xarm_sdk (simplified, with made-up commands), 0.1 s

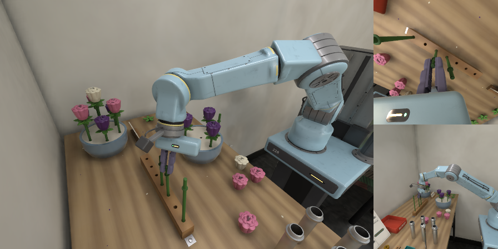R 737 -37 143, 26 24 -94, 67 -74 0, 7. Base. Camera 870 260 482, -45 -71 -54, -85 52 3
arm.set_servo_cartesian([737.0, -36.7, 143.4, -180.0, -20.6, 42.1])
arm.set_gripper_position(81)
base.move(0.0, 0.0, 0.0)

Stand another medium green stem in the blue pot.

arm.set_servo_cartesian([737.0, -36.7, 149.4, -180.1, -20.6, 42.1])
arm.set_gripper_position(65)
base.move(0.0, 0.2, 0.0)
